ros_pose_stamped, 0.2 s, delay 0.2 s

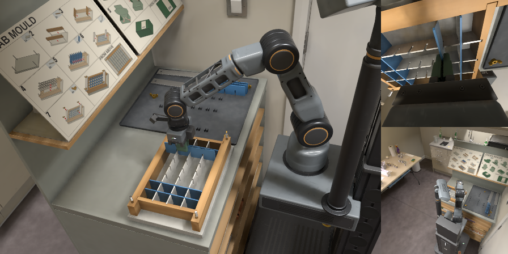R 453 173 100, 0 0 -100, 5 -100 0, 2. Base. Camera 18 934 968, 34 -66 -67, -92 -37 -10
pose: {position: {x: 0.4527, y: 0.1727, z: 0.0998}, orientation: {x: 1.000, y: 0.023, z: -0.001, w: 0.000}}
gripper: {position: 0.0023}
base: {forward: 0.0000, left: 0.0000, turn_left: 0.000}

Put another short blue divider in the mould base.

pose: {position: {x: 0.4524, y: 0.1727, z: 0.0690}, orientation: {x: 1.000, y: 0.023, z: -0.001, w: 0.000}}
gripper: {position: 0.0003}
